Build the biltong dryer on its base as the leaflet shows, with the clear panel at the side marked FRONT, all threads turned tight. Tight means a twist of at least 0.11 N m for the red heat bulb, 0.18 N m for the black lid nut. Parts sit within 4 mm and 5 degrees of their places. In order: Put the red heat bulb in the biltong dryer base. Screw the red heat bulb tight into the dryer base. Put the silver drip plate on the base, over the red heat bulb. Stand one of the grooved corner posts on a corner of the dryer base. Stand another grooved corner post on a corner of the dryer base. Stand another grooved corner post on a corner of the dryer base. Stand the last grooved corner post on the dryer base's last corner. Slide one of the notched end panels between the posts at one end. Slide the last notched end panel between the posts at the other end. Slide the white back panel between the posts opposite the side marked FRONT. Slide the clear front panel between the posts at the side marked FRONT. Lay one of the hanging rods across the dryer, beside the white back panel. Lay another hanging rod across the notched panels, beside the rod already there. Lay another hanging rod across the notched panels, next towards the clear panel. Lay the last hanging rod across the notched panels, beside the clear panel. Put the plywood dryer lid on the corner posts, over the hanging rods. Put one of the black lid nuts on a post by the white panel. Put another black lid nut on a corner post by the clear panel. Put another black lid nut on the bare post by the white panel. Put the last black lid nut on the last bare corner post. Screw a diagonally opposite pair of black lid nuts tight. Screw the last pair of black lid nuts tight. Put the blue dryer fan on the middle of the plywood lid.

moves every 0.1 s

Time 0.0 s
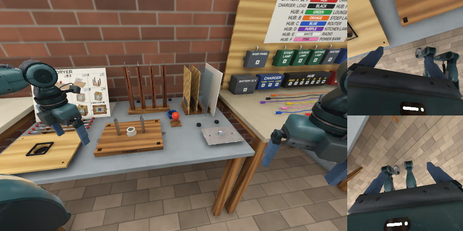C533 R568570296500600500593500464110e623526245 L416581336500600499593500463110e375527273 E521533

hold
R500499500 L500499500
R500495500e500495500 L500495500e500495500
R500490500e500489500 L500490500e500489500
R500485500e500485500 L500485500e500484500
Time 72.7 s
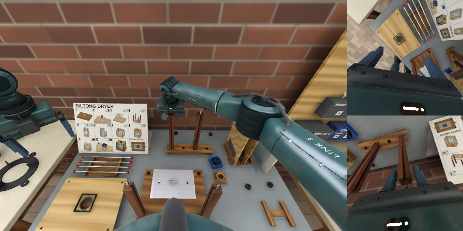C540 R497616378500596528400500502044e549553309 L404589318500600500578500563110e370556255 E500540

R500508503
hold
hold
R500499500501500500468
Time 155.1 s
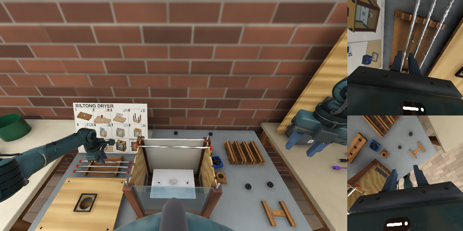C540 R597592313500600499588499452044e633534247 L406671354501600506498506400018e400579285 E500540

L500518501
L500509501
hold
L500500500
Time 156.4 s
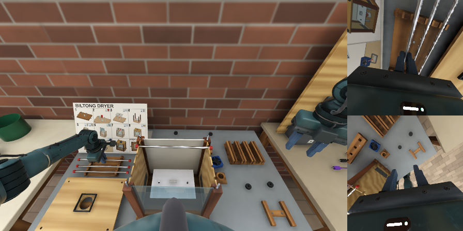C540 R597592313500600499588499452044e633534247 L406670354499600506497506400007e399579285 E500540

L503445499
L505441497e474471491
L507440495e477471492
L509441494
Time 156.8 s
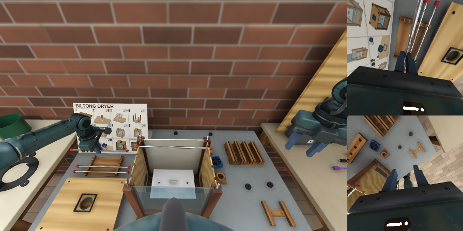C540 R597592313500600499588499452044e633534248 L408645353499600506497506400007e387567281 E500540

L509440494
L509439494
L510440494
L512440494
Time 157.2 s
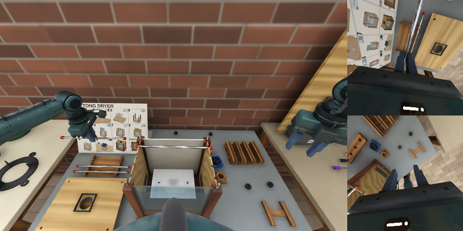C540 R597592313500600499588499452044e633534248 L412618350499600506497506400007e382558278 E500540

L516443493
L527453489e501484506
L539466486e504488508
L550481483
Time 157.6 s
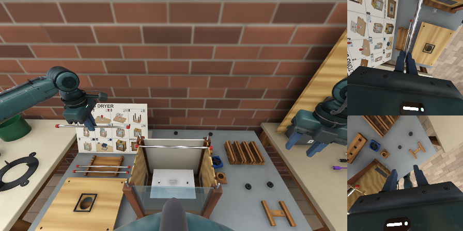C540 R597592313500600499588499452044e633534248 L423598346499600506498506400007e382551280 E500540

L556493482
L557499482
L557500482
L558500481
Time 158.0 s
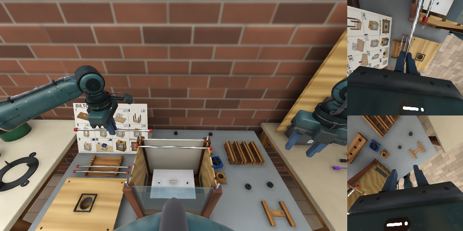C540 R597592313500600499588499452044e633534248 L447597337499600506498506400007e390554288 E500540

L559500481e529502525
L558500481
L558500481
L558500481
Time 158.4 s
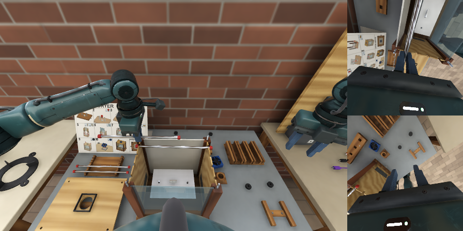C540 R597592313500600499588499452044e633534247 L473596329499600506498506400007e404555299 E500540

L557500481
L553500483e540492518
L545502486e535488514
L531509490
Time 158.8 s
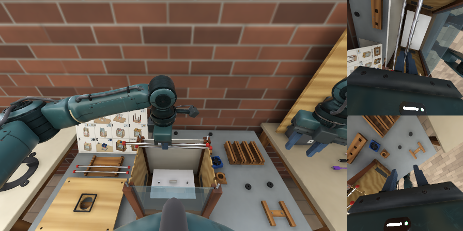C540 R597592313500600499588499452044e633534248 L493597322499600506497506400007e422553307 E500540

L518518493
L508521497
L502519499
L500511500
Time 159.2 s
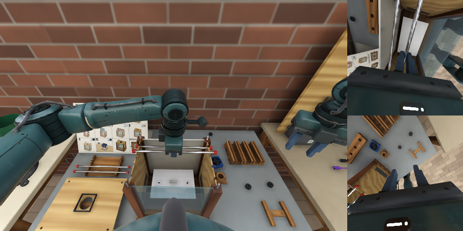C540 R597592313500600499588499452044e633534248 L501605319500600506497506400007e427557307 E500540

hold
hold
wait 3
L499501500
L498503501
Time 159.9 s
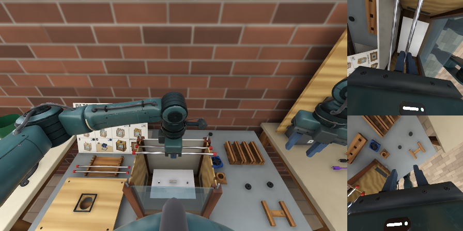C540 R597592313500600499588499452044e633534247 L500606319500600506497506400007e426558307 E500540

L499505500
L500505500
L500505500
L500505500
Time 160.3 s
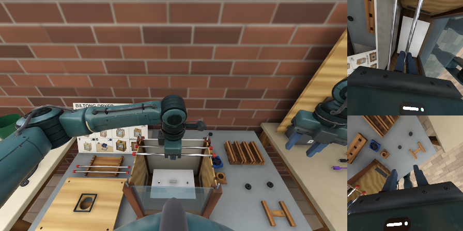C540 R597592313500600499588499452044e633534247 L500608319500600506497506400007e426559307 E500540

L500505500
L500505500
L500505500
L500505500
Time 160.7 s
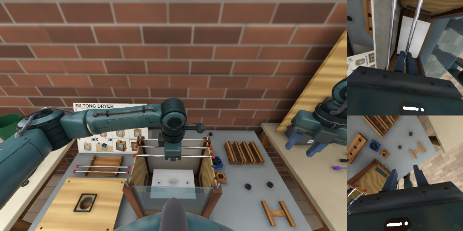C540 R597592313500600499588499452044e633534247 L500611319500600506497506400007e426560307 E500540

hold
L500501500
L500500500
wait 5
L500500500500500500511
hold
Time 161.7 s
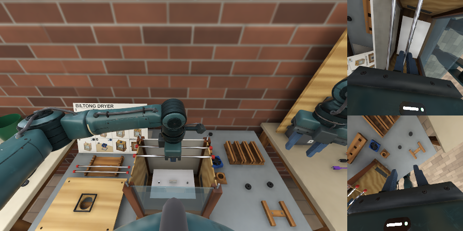C540 R597592313500600499588499452044e633534248 L500611319500600506497506400014e426560306 E500540

hold
hold
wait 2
L500487500
L499473500
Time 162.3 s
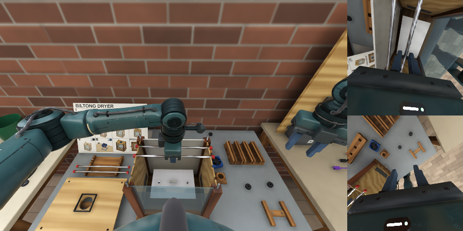C540 R597592313500600499588499452044e633534247 L500609319500600506497506400018e426559307 E500540

L498462501
L495459502
L485467506e486479500
L472480510499500500500e475476496
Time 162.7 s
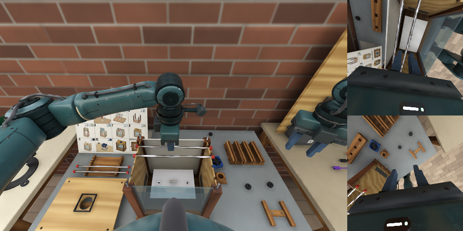C540 R597592313500600499588499452044e633534248 L497593321500600506497506400018e423551308 E500540

L459491515e464483490
L450499518499500500500
L446502519499500500500
L445503520499500500500
